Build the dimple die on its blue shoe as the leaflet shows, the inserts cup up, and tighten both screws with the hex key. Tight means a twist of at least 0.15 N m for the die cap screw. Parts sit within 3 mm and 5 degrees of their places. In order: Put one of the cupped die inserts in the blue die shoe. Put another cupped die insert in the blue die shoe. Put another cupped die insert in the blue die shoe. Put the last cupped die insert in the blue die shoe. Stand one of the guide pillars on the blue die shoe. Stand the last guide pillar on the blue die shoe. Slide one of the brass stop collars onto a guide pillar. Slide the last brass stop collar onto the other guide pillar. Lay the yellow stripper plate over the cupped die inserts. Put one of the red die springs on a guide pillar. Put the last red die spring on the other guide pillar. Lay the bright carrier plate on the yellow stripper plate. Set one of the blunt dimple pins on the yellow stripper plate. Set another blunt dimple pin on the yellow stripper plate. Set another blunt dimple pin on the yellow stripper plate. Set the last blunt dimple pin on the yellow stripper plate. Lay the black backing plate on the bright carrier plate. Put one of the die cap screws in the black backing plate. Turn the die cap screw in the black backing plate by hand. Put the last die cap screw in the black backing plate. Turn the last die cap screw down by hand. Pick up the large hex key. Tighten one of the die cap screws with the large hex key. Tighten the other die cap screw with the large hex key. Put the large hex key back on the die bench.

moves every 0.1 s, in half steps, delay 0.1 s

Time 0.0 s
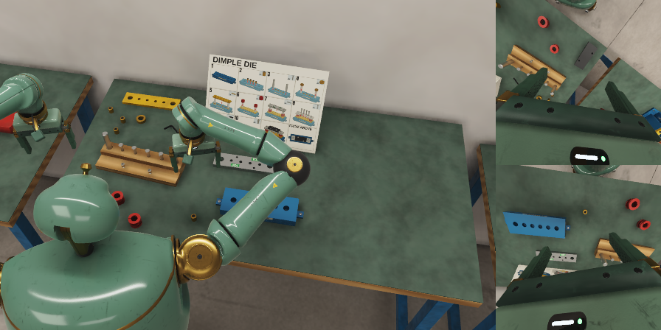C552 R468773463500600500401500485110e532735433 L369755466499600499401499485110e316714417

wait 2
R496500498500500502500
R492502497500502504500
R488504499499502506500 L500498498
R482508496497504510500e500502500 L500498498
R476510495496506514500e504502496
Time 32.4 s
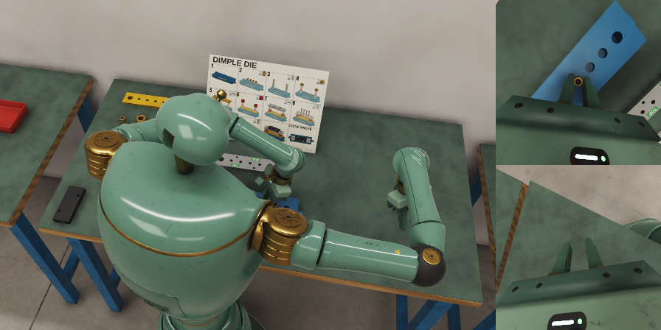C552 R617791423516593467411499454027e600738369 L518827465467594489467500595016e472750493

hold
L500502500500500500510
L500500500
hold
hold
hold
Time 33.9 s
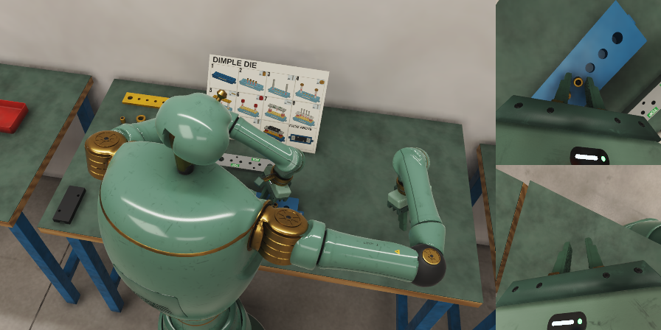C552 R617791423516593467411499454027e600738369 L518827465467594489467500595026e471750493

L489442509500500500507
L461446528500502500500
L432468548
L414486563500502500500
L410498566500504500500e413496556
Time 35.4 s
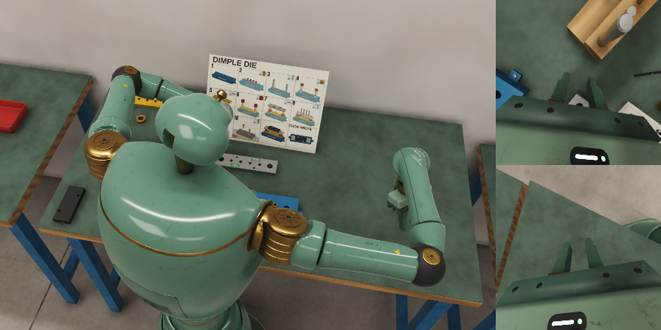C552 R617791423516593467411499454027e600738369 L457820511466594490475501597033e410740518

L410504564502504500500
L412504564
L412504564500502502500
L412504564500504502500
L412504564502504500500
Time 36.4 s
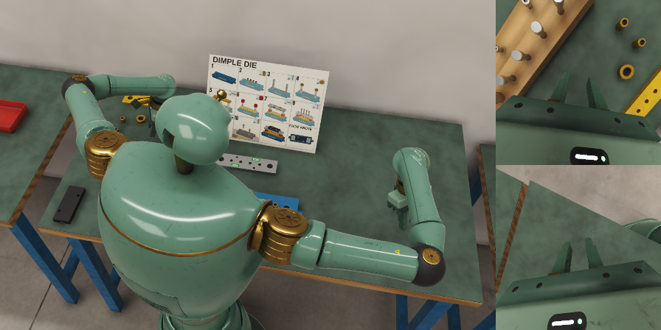C552 R617791423516593467411499454027e600738369 L411823546466594493481501598033e379741508

L412504564
L412504564502504500500
L418504561
L425502556
L441502543502502500500
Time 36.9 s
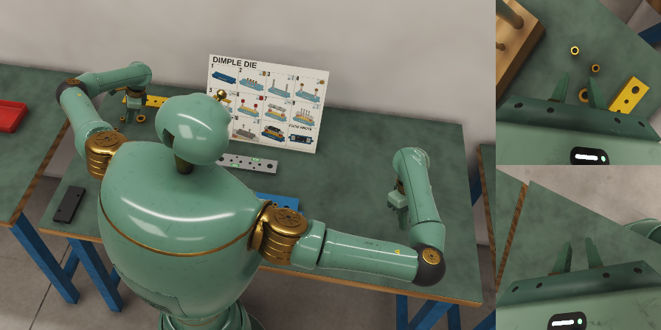C552 R617791423516593467411499454027e600738369 L391824561466594493483501599033e377743506

L458500531
L480500518
hold
hold
hold
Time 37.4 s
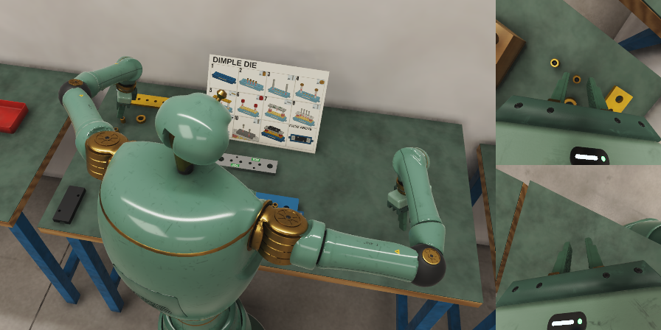C552 R617791423516593467411499454027e600738369 L386824565466594494484501599033e378744507

hold
hold
hold
L502500500
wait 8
L500518500
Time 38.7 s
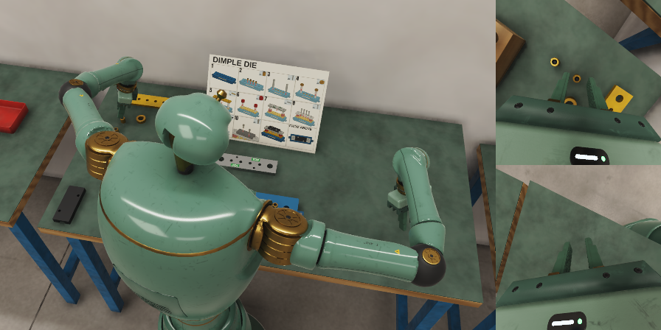C552 R617791423516593467411499454027e600738369 L386824566466594494484500599033e378744507

L500536500
L500540498
L500532498500502500500
L500516500
L500504500
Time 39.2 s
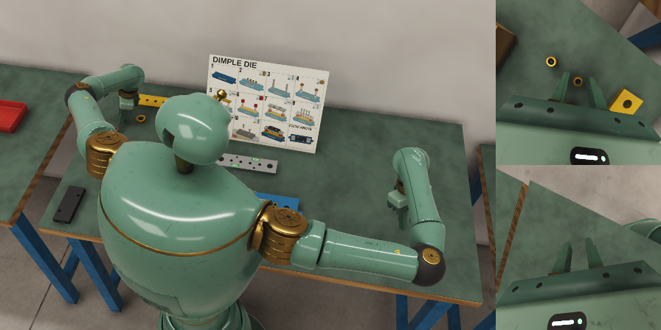C552 R617791423516593467411499454027e600738369 L386832565466594494485501599033e381748508

hold
L500500500500500500466
hold
hold
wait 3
L507470495e488476501
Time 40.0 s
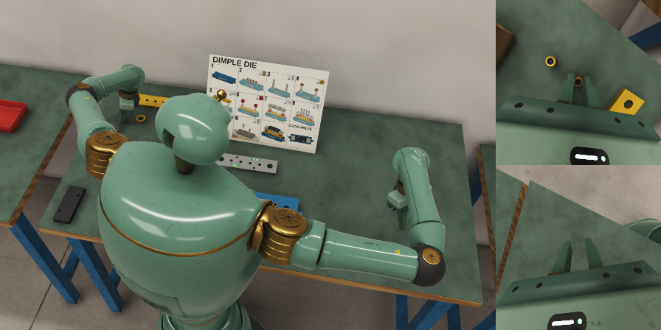C552 R617791423516593467411499454027e600738369 L386832566466594494485501599016e382748508

L518444488500498500500
L544444469
L570460452
L585472443498496502500
L591478442
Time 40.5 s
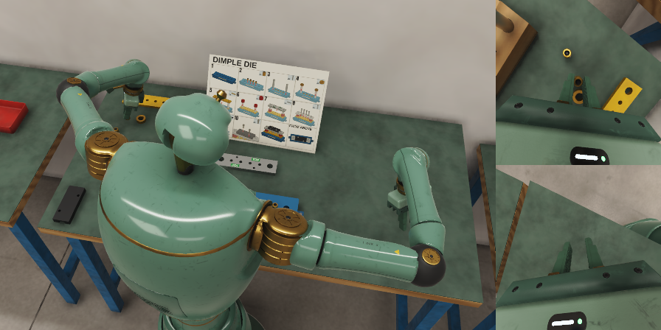C552 R617791423516593467411499454027e600738369 L397822558466594495484500599016e377741507

L593482440498496500500
L592482438500496500500
L590482438500496500500
L590482438498496500500
L588484434498496500500e540488521
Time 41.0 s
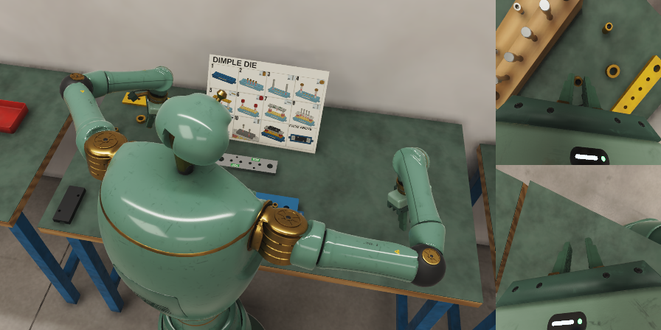C552 R617791423516593467411499454027e600738369 L420817543466594494480499598016e383739510

L586484431e542484521
L583482427498496500500
L581484425498496500500
L579484423498496500500
L577486422
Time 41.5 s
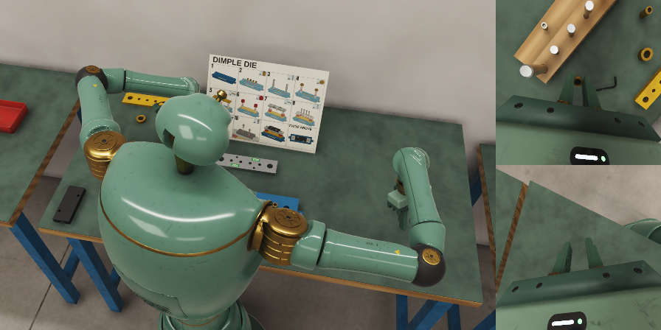C552 R617791423516593467411499454027e600738369 L442813524466594492477500597016e395736515

L579488423500496500500
L581490425
L583492427498496498500
L585496429498496498500
L584500431500496500500
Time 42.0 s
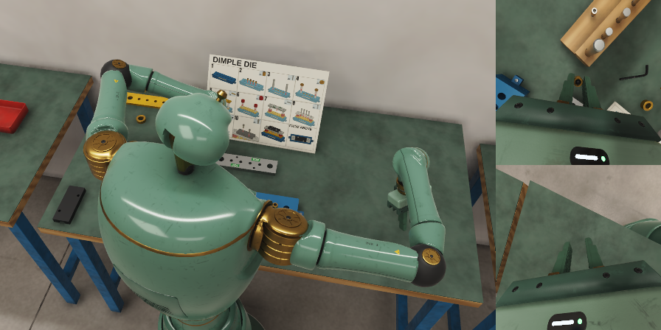C552 R617791423516593467411499454027e600738369 L463810504466594491474500597016e416734519

L586500431500496500500
L586502433
L586504433498496498500e593514481
L584508431e592518474
L586510431500496498500e590518468
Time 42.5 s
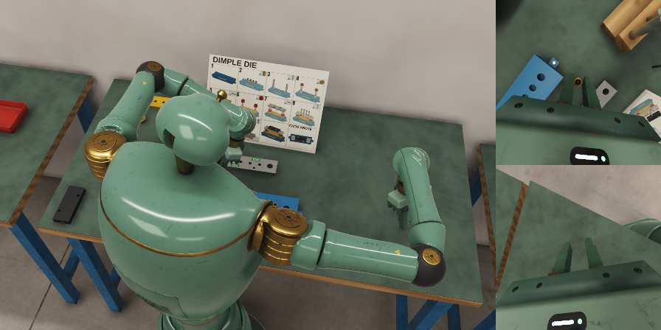C552 R617791423516593467411499454027e600738369 L487811484466593490471500596016e442736514

L586510433
L584512433500496498500
L575524440
L560536451500498498500
L535544472
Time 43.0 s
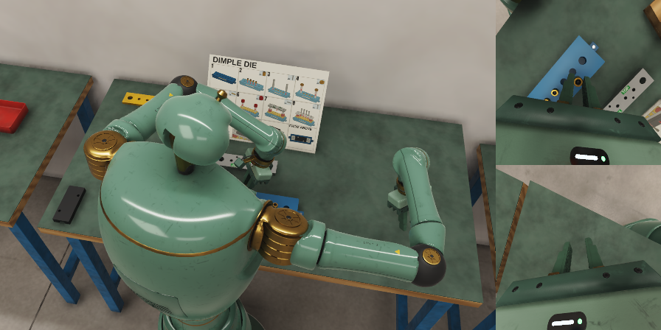C552 R617791423516593467411499454027e600738369 L506816469466593489468500595016e463741503

L515542490
L502526498
hold
hold
L500500500
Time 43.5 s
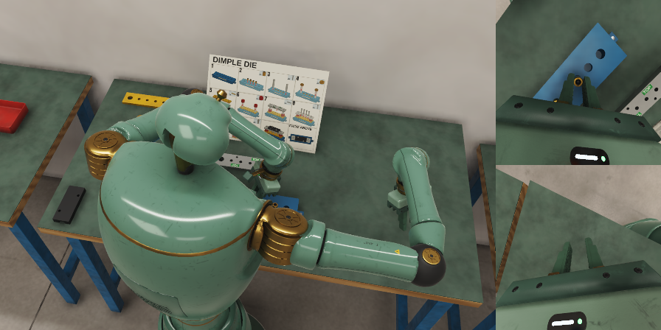C552 R617791423516593467411499454027e600738369 L509823466467594489468500595016e465746500

hold
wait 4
L498506500
L498512502
L498514502
L500512500
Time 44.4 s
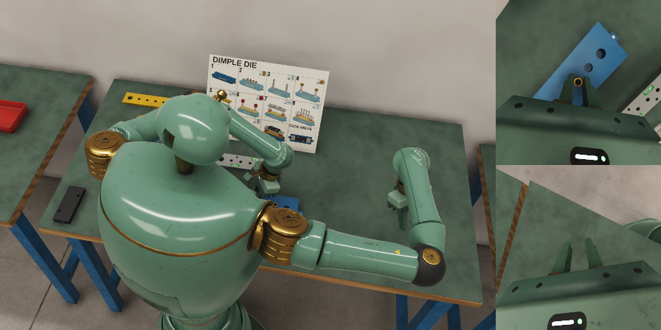C552 R617791423516593467411499454027e600738369 L509825467467594489468500595016e465747500

hold
L498504500
L498500500
hold
hold
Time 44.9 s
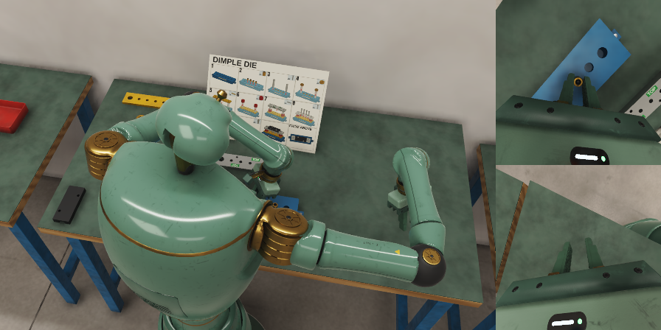C552 R617791423516593467411499454027e600738369 L509826467467594489468500595016e465748500

hold
L498504500
L498510500
hold
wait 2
L498500500500498500510
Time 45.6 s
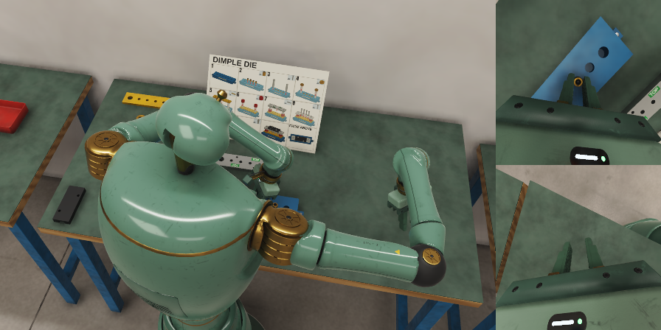C552 R617791423516593467411499454027e600738369 L509827467467594489468500595016e465749499

hold
hold
L500498498
hold
hold
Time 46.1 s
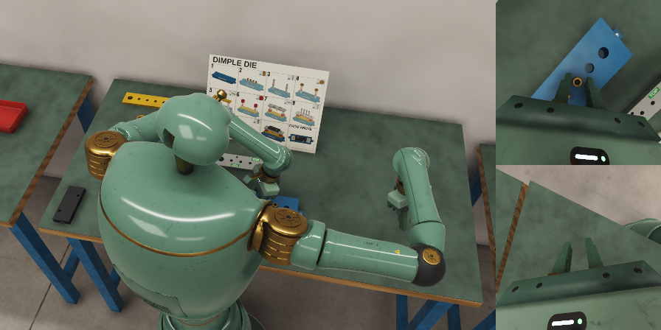C552 R617791423516593467411499454027e600738369 L509827466467594489467500594026e465749500

hold
L498468504
L490442513500500500507
L469446541500498500500
L446470568500494500500
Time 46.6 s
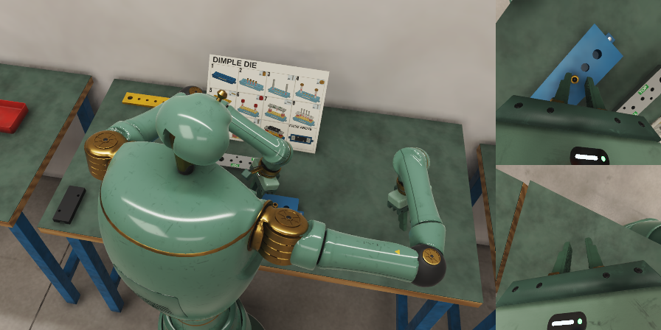C552 R618791423516593467411499454027e600738369 L507819470468594489467500594026e461742504

L434490585500494502500
L432500587500494502500e419500541
L430504586500492502500
L426504584500492500500
L422504582500494500500
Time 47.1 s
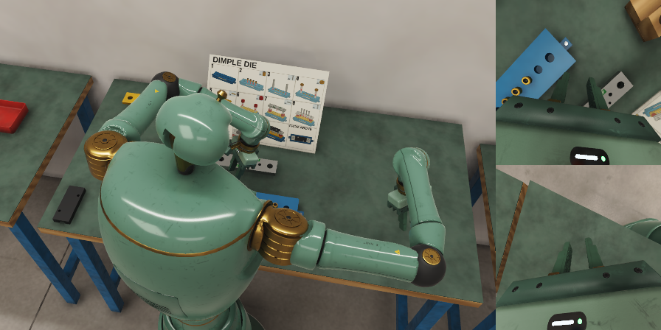C552 R617791423516593467411499454027e600738369 L487819495469594486460500592033e439741515

L420506579500494502500
L419506575500492502500
L415504573500492500500
L412504568502494500500
L410504566502494502500
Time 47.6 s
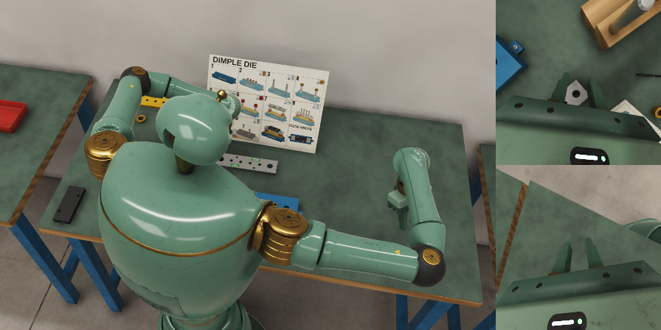C552 R617791423516593467411499454027e600738369 L467820513469594484455500589033e417740518

L410504564500494502500
L408504562500492500500
L407506560500492500500
L403504557502494500500
L401504553502494500500
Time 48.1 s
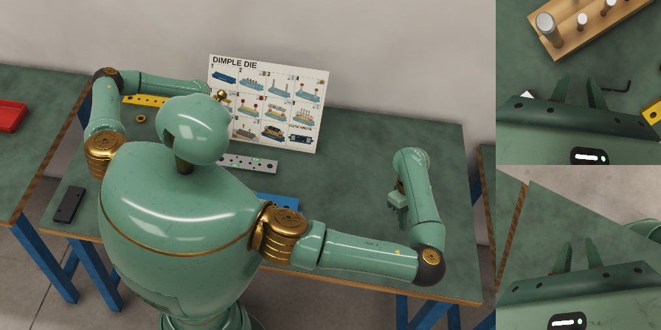C552 R617791423516593467411499454027e600738369 L441821531470594482449500586033e397740515

L400504549500492502500
L398504545500492502500
L397504540502494500500
L395504536502494500500
L393502534500492500500
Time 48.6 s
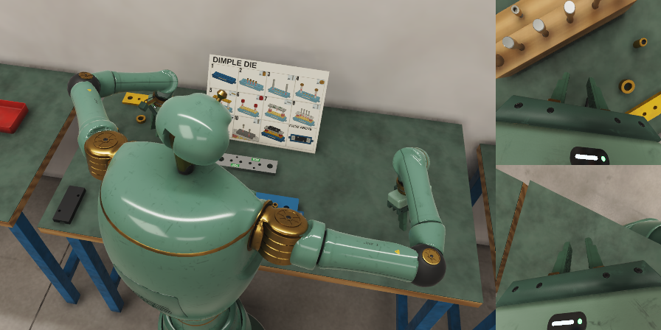C552 R617791423516593467411499454027e600738369 L416823542471594480444500583033e382740510

L392502530500492500500
L392504526502494502500
L397504522502494502500
L405502521500494500500
L425502518500494500500
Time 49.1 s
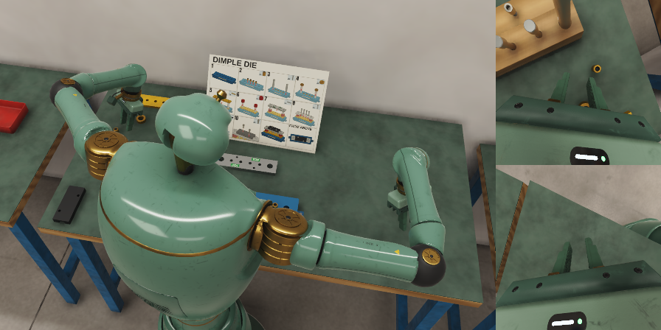C552 R617791423516593467411499454027e600738369 L387824550473594478438501578033e372741504

L446502512
L473500507
hold
hold
hold
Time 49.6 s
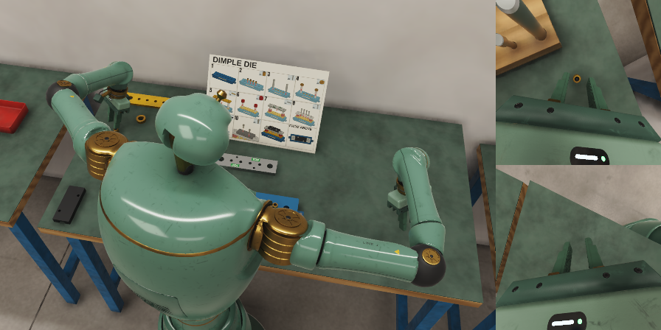C552 R617791423516593467411499454027e600738369 L382824551473594478437500578033e371741503

hold
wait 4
L500518500
L500538500
L500540500
L498530500
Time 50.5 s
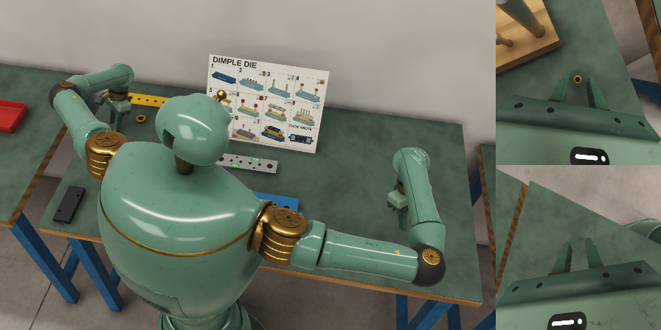C552 R617791423516593467411499454027e600738369 L382830551473594477437501578033e373744504

L498516500
hold
hold
L500498498502500500466
hold
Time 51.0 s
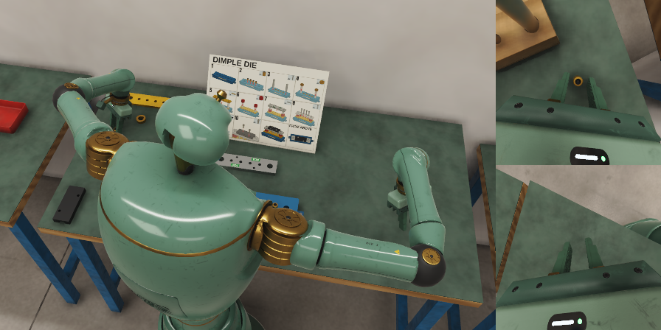C552 R617791423516593467411499454027e600738369 L382832551473594478437500578033e374745504

L500500500500500500500
L500500500
hold
hold
hold
L504470498500504500500
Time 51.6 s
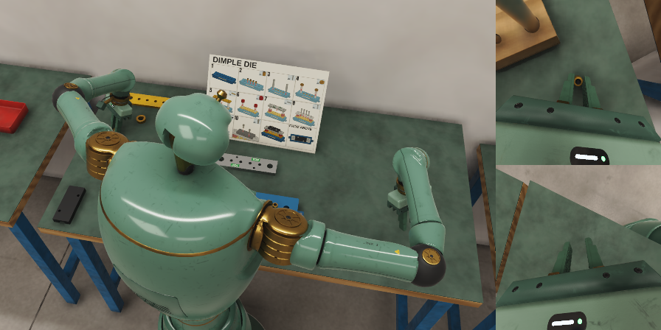C552 R617791423516593467411499454027e600738369 L382832551473594478437500578016e374745504

L512444497500510500500
L535450490500530500500e485470494
L558474483498550500500
L575488480498562500500
L577492481500564500500
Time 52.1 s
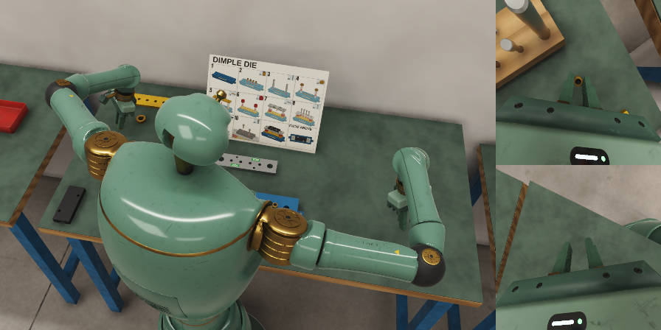C552 R617791423516593467411499454027e600738369 L393823548467594488466500594016e371740503

L577494481500564500500
L579496481500564500500
L579496479498564500500
L579496479498564500500
L577494475500564498500
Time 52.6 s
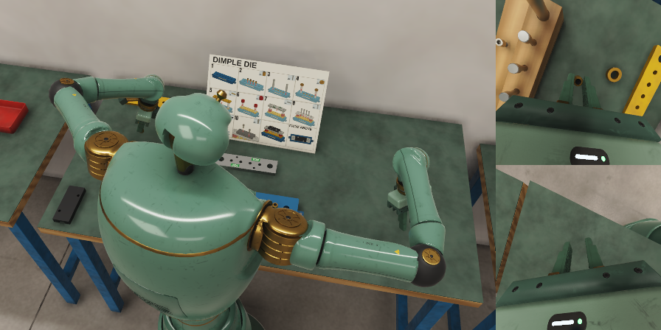C552 R617791423516593467411499454027e600738369 L412822543466594506519501598016e375741505

L576494473500564498500
L576494469500564500500
L576496467500564500500
L575496464500564500500e525502513
L575494462498564500500
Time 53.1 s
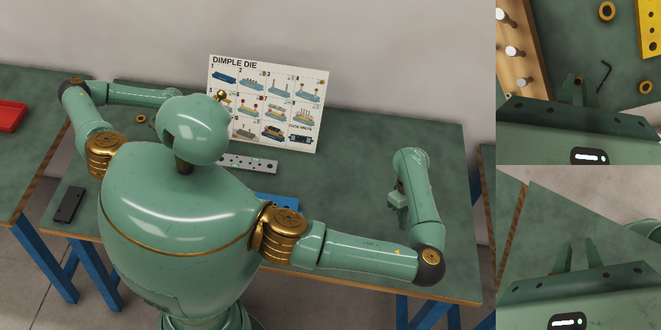C552 R617791423516593467411499454027e600738369 L432821535475594524571500571016e380742508

L573494458498564500500
L574494456500564498500
L572494454500564498500
L572494452500564500500
L570494452500564500500
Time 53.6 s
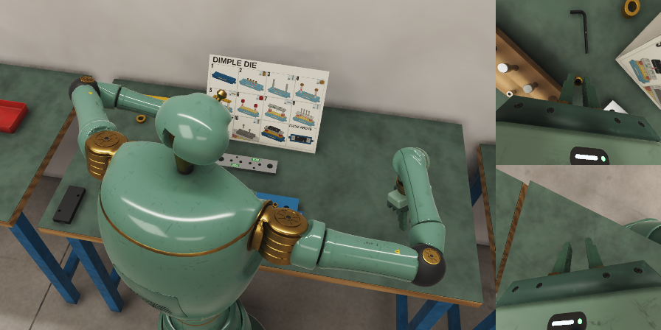C552 R617791423516593467411499454027e600738369 L453819522495594534599501513016e387745511

L570494450498564500500
L569494446498564498500
L567494443500564498500
L565494441500566498500
L565494441498566500500
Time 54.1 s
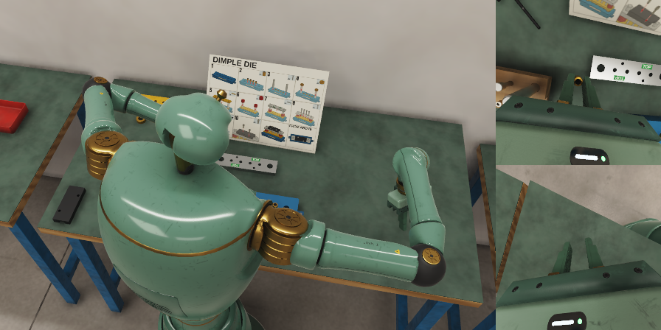C552 R617791423516593467411499454027e600738369 L470818509513594531592500461016e396748514

L563492439498564500500
L562492437500564500500e545500511
L558492434500564498500e547502508
L556494432498564498500e545500507
L554494430498564500500e550502506
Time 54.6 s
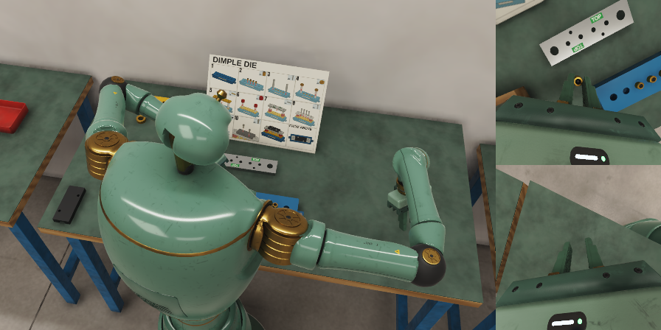C552 R617791423516593467411499454027e600738369 L486816493528594518554500416016e408748516

L552492430500564500500
L550492429500564500500
L548496429498564500500
L542510436498558500500
L534524446498548498500
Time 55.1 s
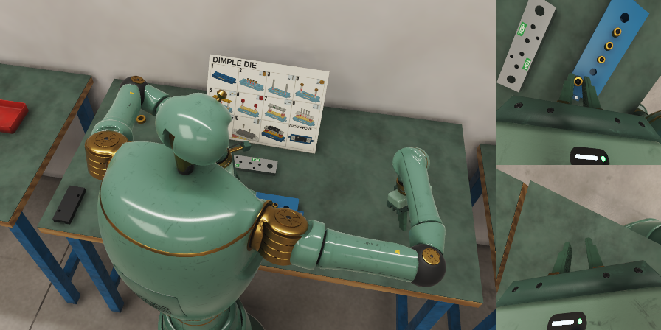C552 R617791423516593467411499454027e600738369 L499815474533594499498499400016e424749516

L520534468498528498500
L507536489
L498524498500502500500
L498510500
hold
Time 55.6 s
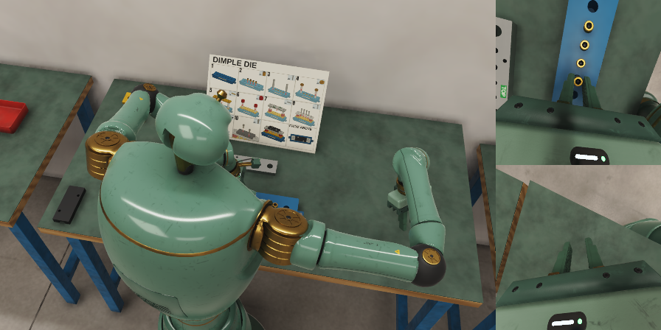C552 R617791423516593467411499454027e600738369 L503822468533594492480499402016e427754514

hold
hold
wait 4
L500504500
L500510500
L500512500
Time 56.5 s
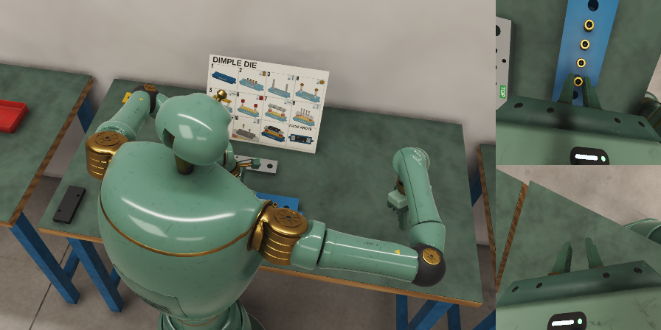C552 R617791423516593467411499454027e600738369 L503823468533594492481499402016e427755514

L498510500
L498508500
L500508500
hold
hold
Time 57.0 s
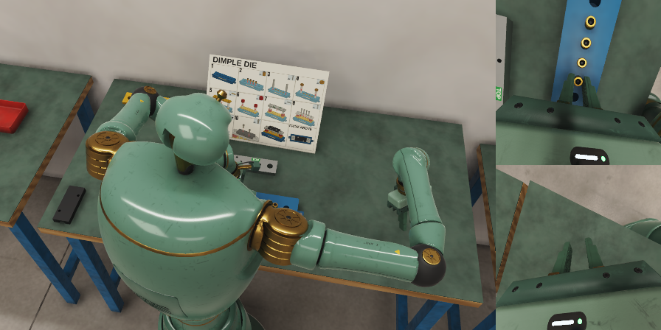C552 R617791423516593467411499454027e600738369 L503826468533594492481499402016e427757513

hold
L498504500
L498510500
hold
hold
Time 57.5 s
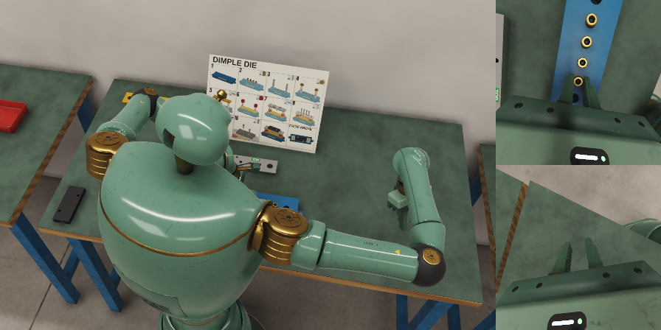C552 R617791423516593467411499454027e600738369 L503827468533594492481499402016e426757513

hold
L500500500500498500510
hold
L500498500500500500500
hold
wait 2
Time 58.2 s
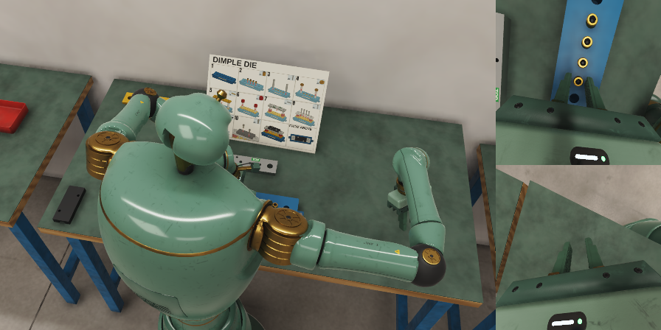C552 R617791423516593467411499454027e600738369 L503827468533594492481499402026e427757513

L496468502
L489438509500498500509
L464432532500490504500
L439444553501482506500
L424454568501478508500
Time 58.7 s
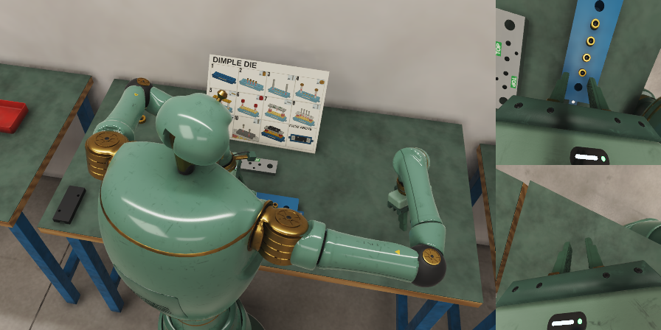C552 R617791423516593467411499454027e600738369 L494814476532595496490499401035e419747517

L417464575501478510500
L415468575499478510500
L411470572499476510500
L408472568499476510500
L404474563501476510500
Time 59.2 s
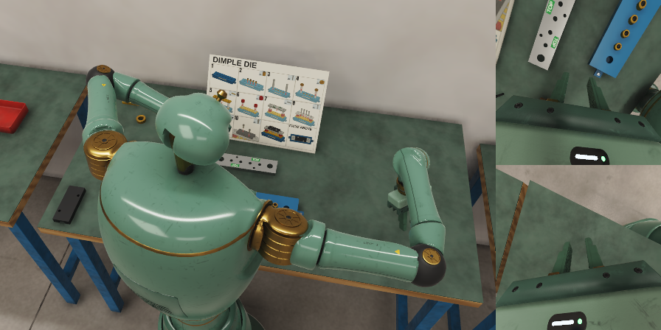C552 R617791423516593467411499454027e600738369 L471806496524597501511499401035e392736514

L401476559499478510500
L399478557499478510500
L395482554499476510500
L394486550499476510500
L392488548497476510500
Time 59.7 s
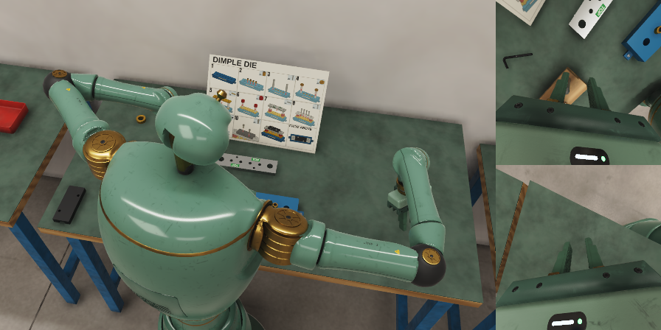C552 R617791423516593467411499454027e600738369 L448801509517598504529499404035e367732501

L390490546497476510500
L388494541497476510500
L387498537497476510500
L385500533495476509500
L384502527495476509500
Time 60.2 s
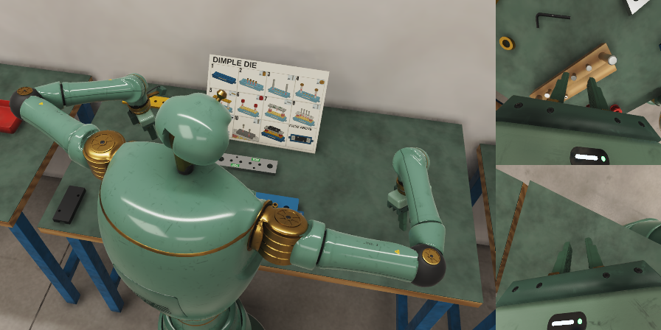C552 R617791423516593467411499454027e600738369 L416799521508600503551499414035e351732483

L383504521495476509500
L383506517495478509500e473506440
L388506513495478507500e476506447
L396506512495480507500e481504458
L416504508497484506500e486502468
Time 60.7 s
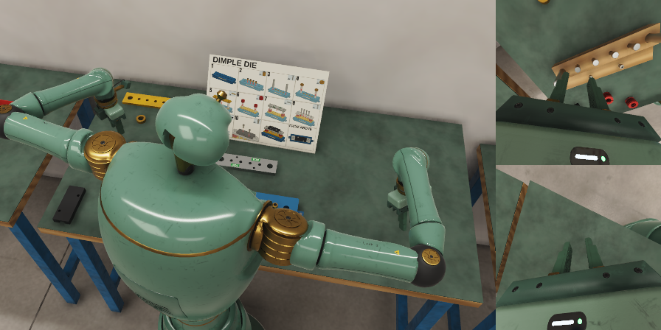C552 R617791423516593467411499454027e600738369 L388801525502600500567499426035e344733469

L441502505499488506500e490502479
L470500503e497502492
L490500501500498502500
hold
hold
hold
